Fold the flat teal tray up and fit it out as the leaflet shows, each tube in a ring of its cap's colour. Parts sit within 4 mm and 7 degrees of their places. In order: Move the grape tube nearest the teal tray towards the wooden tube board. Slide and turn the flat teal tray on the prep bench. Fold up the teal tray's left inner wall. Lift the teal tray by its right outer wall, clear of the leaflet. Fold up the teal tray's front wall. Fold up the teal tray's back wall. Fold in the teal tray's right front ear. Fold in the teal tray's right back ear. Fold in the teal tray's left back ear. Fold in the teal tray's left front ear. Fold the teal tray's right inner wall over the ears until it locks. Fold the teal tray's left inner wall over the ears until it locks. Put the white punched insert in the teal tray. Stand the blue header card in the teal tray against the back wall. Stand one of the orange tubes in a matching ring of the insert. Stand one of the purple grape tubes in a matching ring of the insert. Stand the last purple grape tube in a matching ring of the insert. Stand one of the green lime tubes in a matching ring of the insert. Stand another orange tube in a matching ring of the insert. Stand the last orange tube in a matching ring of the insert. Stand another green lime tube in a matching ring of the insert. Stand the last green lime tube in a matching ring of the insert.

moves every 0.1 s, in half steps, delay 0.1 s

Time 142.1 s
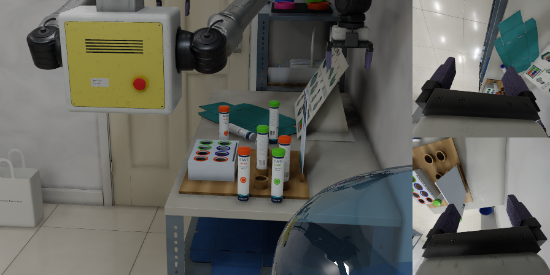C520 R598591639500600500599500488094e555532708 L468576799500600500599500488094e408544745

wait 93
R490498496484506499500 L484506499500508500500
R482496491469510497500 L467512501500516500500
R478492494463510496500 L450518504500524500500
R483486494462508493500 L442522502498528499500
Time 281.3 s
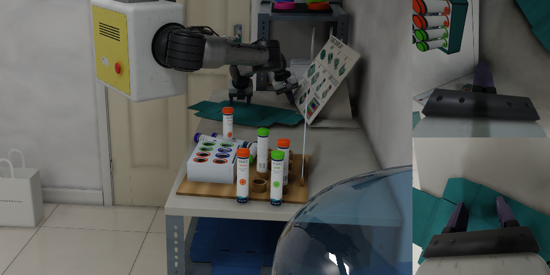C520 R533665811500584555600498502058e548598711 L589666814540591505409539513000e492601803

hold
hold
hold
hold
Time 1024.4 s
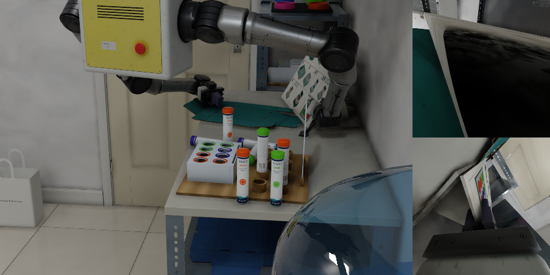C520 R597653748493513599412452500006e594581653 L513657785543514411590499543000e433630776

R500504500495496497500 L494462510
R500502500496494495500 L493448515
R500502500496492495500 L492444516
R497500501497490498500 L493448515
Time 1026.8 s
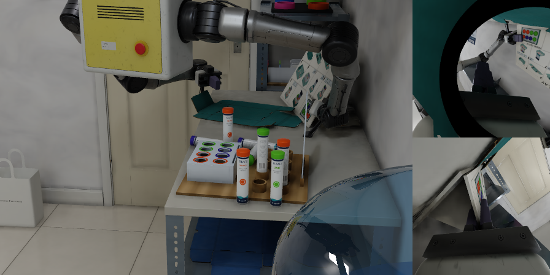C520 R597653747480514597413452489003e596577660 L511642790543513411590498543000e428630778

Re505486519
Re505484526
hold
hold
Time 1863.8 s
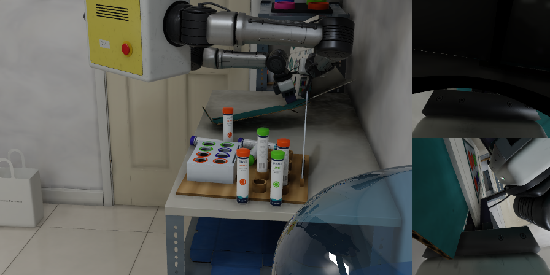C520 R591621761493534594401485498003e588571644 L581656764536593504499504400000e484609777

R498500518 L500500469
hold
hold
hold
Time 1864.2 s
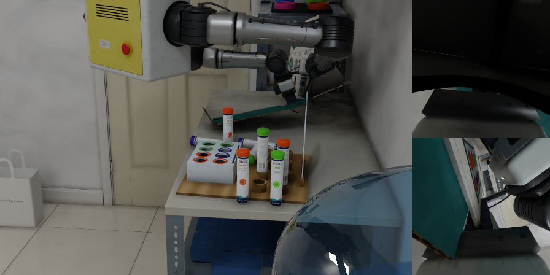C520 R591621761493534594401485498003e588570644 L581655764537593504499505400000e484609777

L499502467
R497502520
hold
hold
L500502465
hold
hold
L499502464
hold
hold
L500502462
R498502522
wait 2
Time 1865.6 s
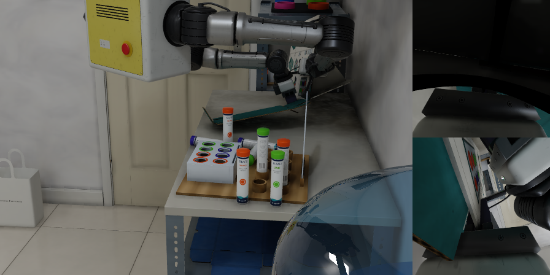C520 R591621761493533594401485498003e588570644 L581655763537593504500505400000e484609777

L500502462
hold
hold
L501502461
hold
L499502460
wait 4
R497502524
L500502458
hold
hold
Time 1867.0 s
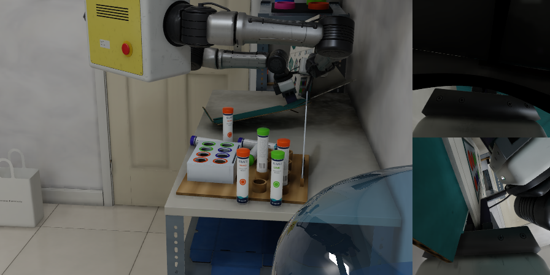C520 R591621761493533594401485497003e588570644 L581655763537593505500505400000e484609776

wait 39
R497504524
hold
hold
hold
hold
hold
hold
hold
hold
hold
hold
hold
hold
hold
hold
hold
hold
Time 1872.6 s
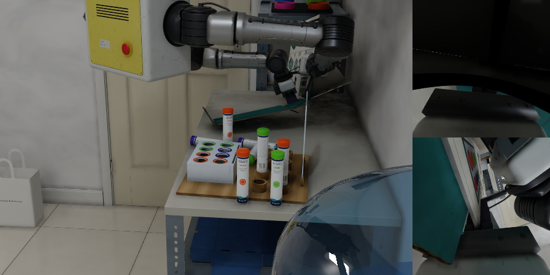C520 R591621761492533594401485497003e588570644 L581655763537593505500505400000e484609776

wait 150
L499504460
hold
hold
hold
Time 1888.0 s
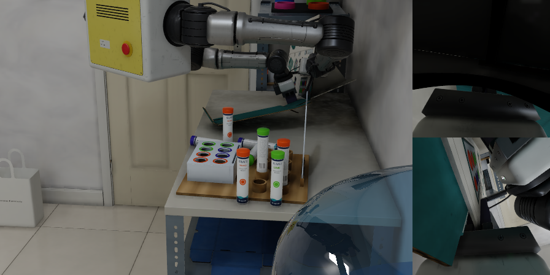C520 R591621761492533594401485497003e588570644 L581655763537593505500505400000e484609776

hold
L500502458
hold
hold
hold
hold
L499504457
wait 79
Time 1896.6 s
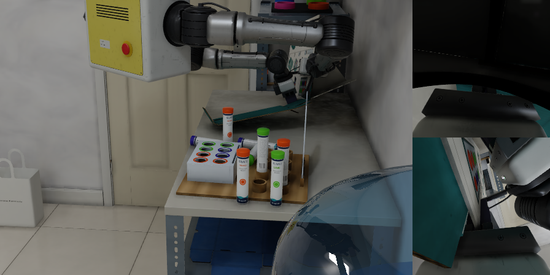C520 R591621761492532594401485497003e588570644 L581655763537593505500505400000e484609776

hold
hold
hold
hold
hold
hold
hold
hold
hold
hold
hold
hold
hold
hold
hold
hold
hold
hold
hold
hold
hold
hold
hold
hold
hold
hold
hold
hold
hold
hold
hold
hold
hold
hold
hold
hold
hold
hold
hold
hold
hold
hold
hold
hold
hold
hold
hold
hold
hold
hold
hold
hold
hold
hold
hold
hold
R498504527
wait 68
L500504458
hold
hold
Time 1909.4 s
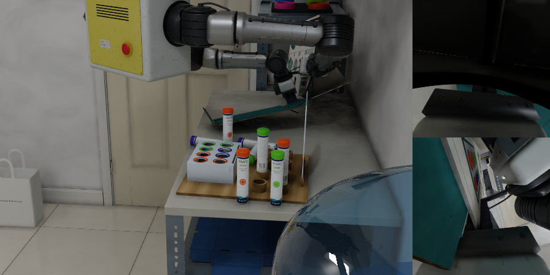C520 R591621761492532594401485497003e589570644 L581655763537593505500505400000e484609776

hold
hold
hold
hold
L499504457
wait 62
L500504458
hold
hold
hold
hold
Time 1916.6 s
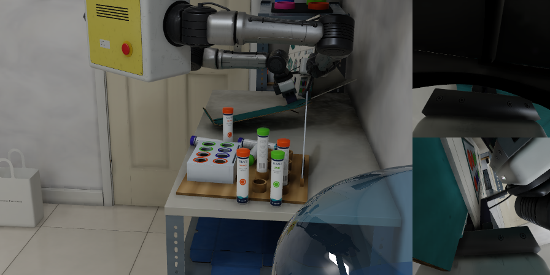C520 R591621761492532594401485496003e589569644 L581655762537593505500505400000e484609776

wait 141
L500504458
hold
hold
hold
R497506528
L499504457
hold
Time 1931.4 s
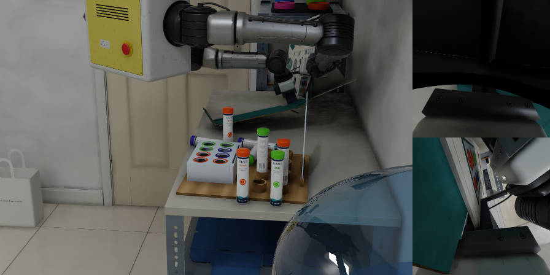C520 R591621761492532594401485496003e589569644 L581655762537593505500505400000e484609776

hold
hold
hold
hold
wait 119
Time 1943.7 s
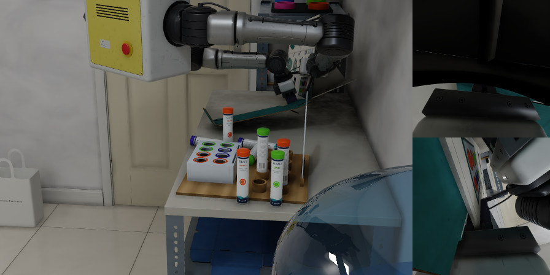C520 R591621761491532594401485496003e589569644 L581655762537593505500505400000e484609776

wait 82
L501502456
hold
L503502457
hold
hold
hold
hold
L503500457
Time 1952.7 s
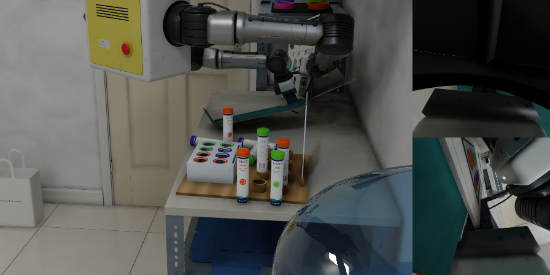C520 R591620761491532594401486496003e589569644 L581655762537593505500505400000e484609776

hold
hold
hold
hold
hold
hold
hold
L504500455
hold
hold
L502500454
hold
hold
hold
L503500453
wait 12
R497506528
hold
hold
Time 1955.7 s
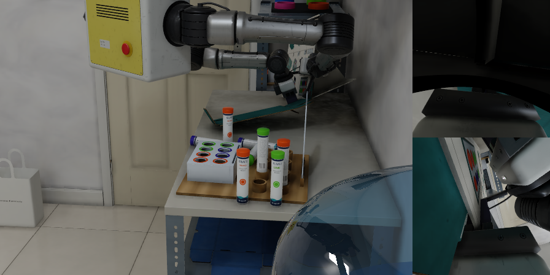C520 R591620761491532594401486496003e589569645 L581655762536593505500505400000e484609776

hold
hold
hold
hold
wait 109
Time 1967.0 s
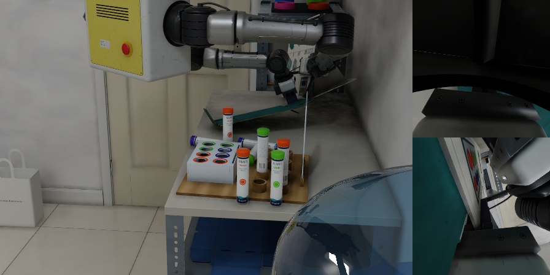C520 R591620761491532594401486496003e589569644 L581655762537593505500505400000e484609776

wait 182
L502502454
hold
hold
hold
hold
L503500453
hold
hold
hold
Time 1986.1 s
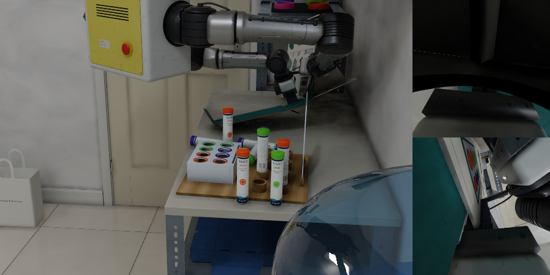C520 R591620761491532594401486495003e589568644 L581655762537593505500505400000e484609776

hold
hold
hold
hold
hold
hold
hold
hold
hold
L503502453
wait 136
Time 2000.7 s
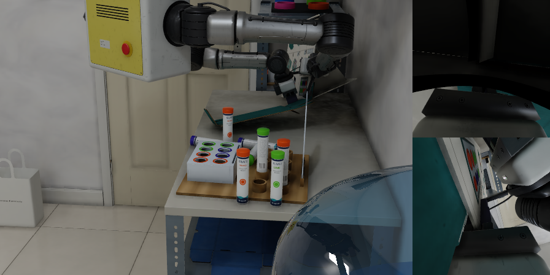C520 R591620761491532594401486495003e589569644 L581655761537593505500505400000e484609775

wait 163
L502502454
hold
hold
L503502453
hold
R494508532
hold
hold
hold
hold
hold
hold
hold
hold
hold
hold
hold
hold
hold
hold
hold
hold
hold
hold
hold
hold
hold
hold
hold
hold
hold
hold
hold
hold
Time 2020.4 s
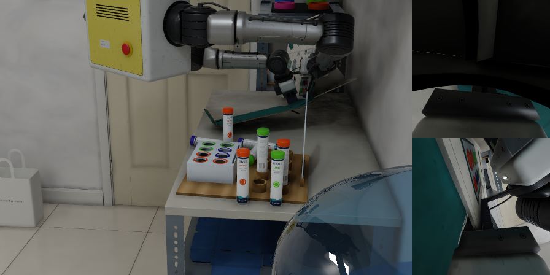C520 R591620761491532594401486495003e589569644 L581655761537593505500505400000e484609775

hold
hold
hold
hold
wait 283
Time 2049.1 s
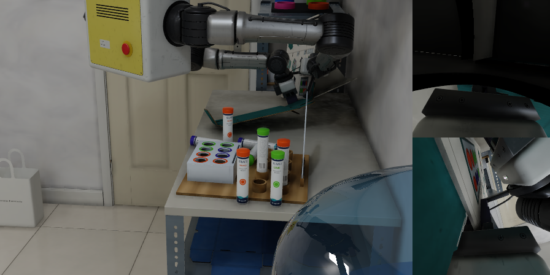C520 R591620761491531595401486495003e589569645 L581655761537593505500505400000e484609775

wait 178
R494508529
hold
hold
hold
hold
hold
hold
hold
hold
hold
hold
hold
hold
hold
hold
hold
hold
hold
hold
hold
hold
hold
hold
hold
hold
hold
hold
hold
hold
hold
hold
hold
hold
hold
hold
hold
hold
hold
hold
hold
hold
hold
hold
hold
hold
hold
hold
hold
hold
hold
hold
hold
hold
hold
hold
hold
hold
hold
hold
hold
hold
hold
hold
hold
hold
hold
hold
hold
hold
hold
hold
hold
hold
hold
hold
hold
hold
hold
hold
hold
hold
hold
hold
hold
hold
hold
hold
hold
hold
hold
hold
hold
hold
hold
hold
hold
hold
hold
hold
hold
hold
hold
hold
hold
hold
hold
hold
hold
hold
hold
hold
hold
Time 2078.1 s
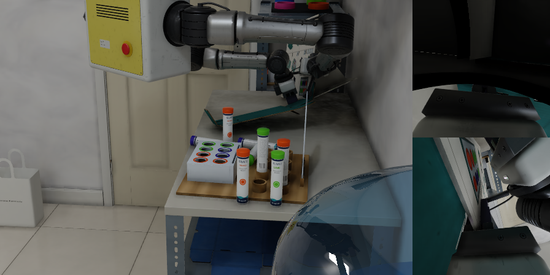C520 R591620761491531595401487495003e589569645 L581655761537593505500505400000e484609775

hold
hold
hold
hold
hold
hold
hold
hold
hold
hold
L504500455
hold
hold
R494508529 L505502454
hold
hold
hold
L503502453
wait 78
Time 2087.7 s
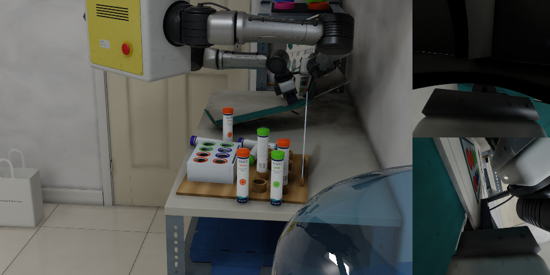C520 R591620761491531595401487495004e589569645 L581655761537593505500505400000e484609775

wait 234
L505502454
hold
hold
R494508532
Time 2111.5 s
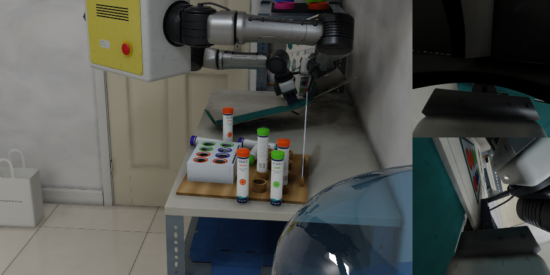C520 R591620761491531595401487495004e589569645 L581655760537593505500505400000e484609775

hold
L503500453
R493508531
hold
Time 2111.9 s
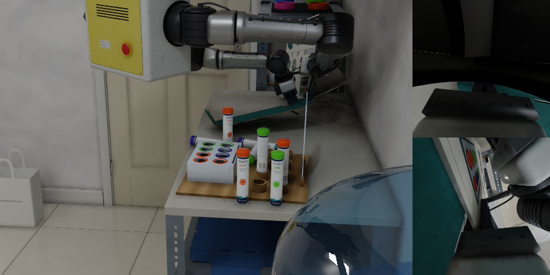C520 R592620761491531595401487495004e589568645 L581655760537593505500506400000e484609775

L504502451
hold
hold
hold
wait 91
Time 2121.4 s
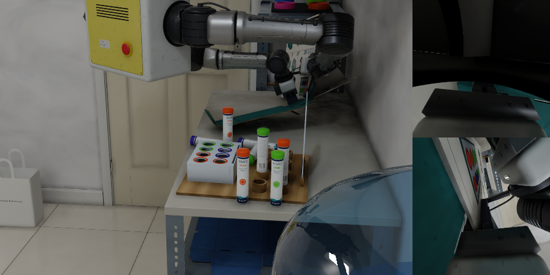C520 R592620761491531595401487495004e589568645 L581655760537593505500505400000e484609775

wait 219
L503502453
hold
hold
hold
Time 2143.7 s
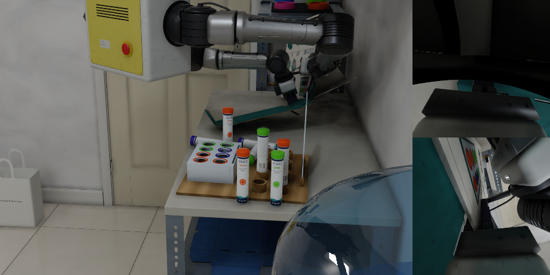C520 R592620761491531595401487495004e589569645 L581655760537593505500505400000e484609775

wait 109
L505502454
hold
hold
hold
hold
hold
hold
hold
hold
hold
hold
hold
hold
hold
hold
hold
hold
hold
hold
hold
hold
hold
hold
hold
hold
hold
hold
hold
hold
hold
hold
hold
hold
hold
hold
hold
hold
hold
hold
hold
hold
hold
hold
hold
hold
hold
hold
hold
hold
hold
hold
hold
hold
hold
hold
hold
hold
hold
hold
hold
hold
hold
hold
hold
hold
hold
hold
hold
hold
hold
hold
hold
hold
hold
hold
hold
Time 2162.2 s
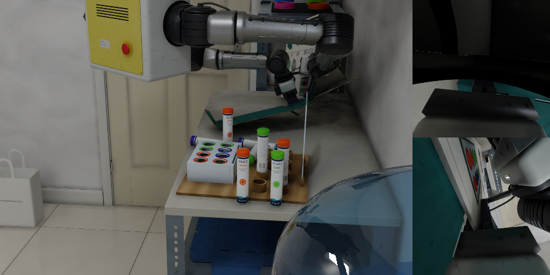C520 R592620761491531595401487495004e589569645 L581655760537593505500505400000e484609775

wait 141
R493508531
hold
hold
L505502454
hold
hold
hold
hold
hold
hold
hold
hold
hold
hold
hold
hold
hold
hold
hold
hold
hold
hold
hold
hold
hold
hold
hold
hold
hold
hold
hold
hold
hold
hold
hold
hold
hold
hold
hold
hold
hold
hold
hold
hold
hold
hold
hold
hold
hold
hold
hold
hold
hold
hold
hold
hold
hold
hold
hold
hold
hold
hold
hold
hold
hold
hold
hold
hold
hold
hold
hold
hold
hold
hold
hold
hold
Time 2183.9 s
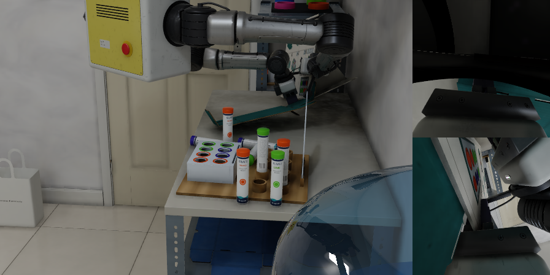C520 R592620761491531595401487495004e589569645 L581655760537593505500505400000e484609775

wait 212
L505502454
R493510531
hold
hold
hold
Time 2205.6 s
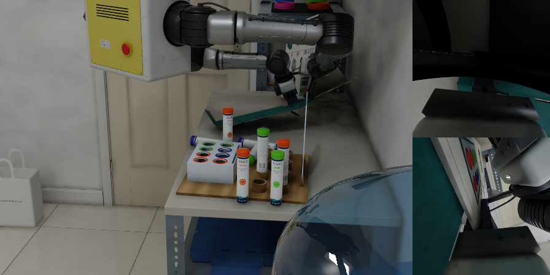C520 R592620761491531595401487494004e589569645 L581655760537593505500505400000e484609775

hold
hold
L506500452
hold
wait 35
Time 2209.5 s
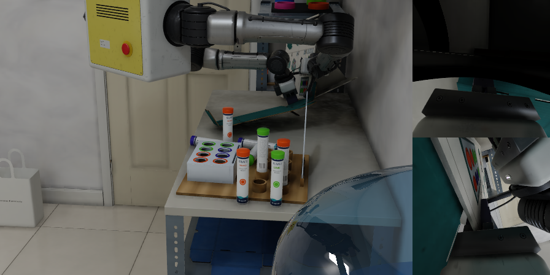C520 R592620761491531595401487494004e589568645 L581655759537593505500505400000e484609775

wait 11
L505502454
hold
hold
R492508532
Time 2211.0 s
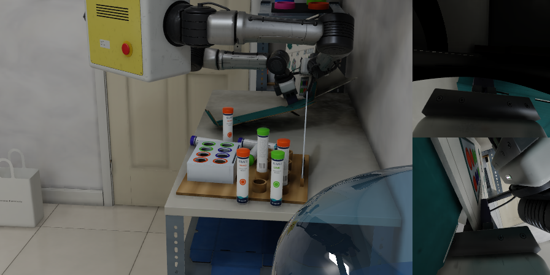C520 R592620761491531595401487494004e589569645 L581655759537593505500505400000e484609775

hold
hold
hold
hold
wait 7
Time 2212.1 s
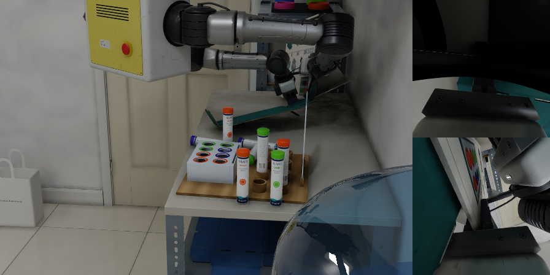C520 R592620761491531595401487495004e589569645 L581655759537593505500505400000e484609775

hold
hold
hold
hold
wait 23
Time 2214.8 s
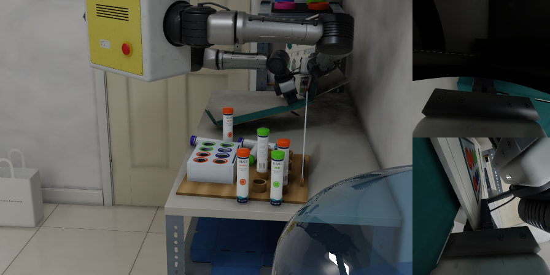C520 R592620761491531595401487495004e589569645 L581655759537593505500505400000e484609775

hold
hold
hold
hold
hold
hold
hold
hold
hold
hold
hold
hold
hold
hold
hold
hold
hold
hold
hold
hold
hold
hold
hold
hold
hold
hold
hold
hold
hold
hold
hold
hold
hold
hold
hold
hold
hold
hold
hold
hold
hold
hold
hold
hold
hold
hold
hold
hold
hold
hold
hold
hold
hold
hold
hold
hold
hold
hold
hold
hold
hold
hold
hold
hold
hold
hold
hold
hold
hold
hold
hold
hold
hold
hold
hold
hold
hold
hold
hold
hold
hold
L505502454
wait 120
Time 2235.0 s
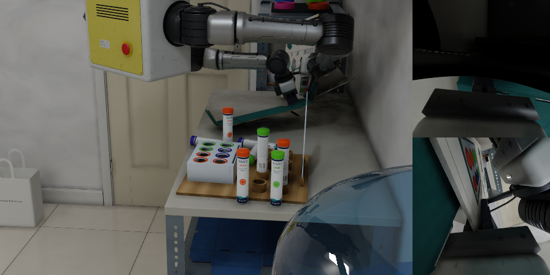C520 R592620762491530595401488494004e589569645 L581655759537593505501505400000e484609775

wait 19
L507502455
R491510530
hold
L507502455
hold
hold
hold
R489510529 L509502456
hold
hold
hold
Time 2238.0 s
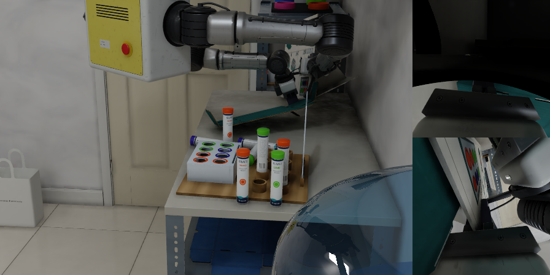C520 R592620762491530595401489494004e589569645 L582655759537593505501505400000e485609774

hold
L509500456
hold
hold
hold
hold
hold
L510502454
hold
hold
L508500453
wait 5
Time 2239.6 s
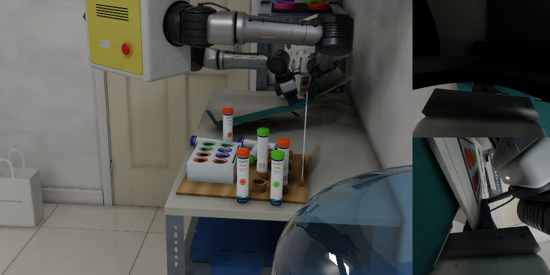C520 R592620762491530595401488495005e589569645 L582655759537593505501505400000e485609774

hold
hold
hold
hold
hold
hold
hold
hold
hold
hold
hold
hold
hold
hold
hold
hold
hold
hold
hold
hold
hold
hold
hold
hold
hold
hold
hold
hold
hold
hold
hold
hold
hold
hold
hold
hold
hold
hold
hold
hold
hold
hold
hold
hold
R488510530
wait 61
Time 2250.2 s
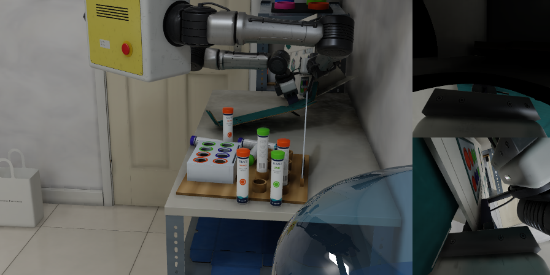C520 R592620762492530595401488495005e589570644 L582655759537593505501505400000e485609774

hold
hold
hold
hold
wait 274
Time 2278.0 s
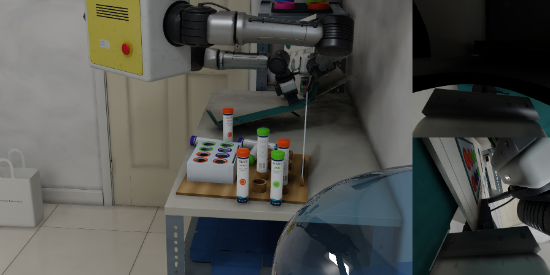C520 R592620762492530595401488495006e589570644 L582655759537593505501505400000e485609774

hold
hold
hold
hold
hold
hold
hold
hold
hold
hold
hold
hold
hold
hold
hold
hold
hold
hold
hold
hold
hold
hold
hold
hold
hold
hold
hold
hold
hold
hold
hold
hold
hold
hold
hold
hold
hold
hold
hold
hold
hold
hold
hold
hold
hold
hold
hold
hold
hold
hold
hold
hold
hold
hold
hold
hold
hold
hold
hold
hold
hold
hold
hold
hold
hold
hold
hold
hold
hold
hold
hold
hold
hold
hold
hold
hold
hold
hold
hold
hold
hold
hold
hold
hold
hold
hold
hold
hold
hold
L508500453
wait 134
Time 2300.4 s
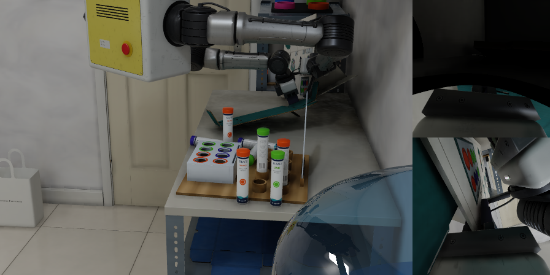C520 R592620762492530595401488495006e589570644 L582655759537593505501505400000e485609774

hold
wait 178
R491510530
L505502454
hold
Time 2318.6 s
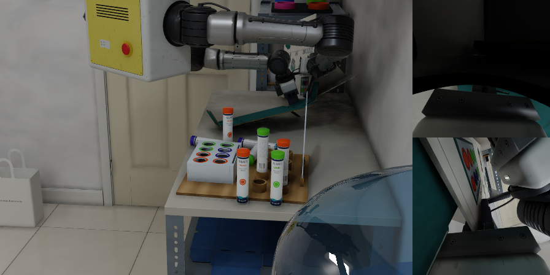C520 R592620762492530595401488495006e589570645 L582655759537593505501505400000e485609774

hold
hold
L502502454
R491510530
hold
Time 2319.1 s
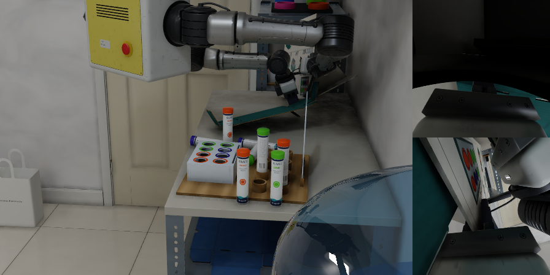C520 R592620762492530595401487495006e589570645 L582655759537593505501505400000e485609774

hold
L502502454
hold
L502502454
hold
R492510528 L502502454
L501502453
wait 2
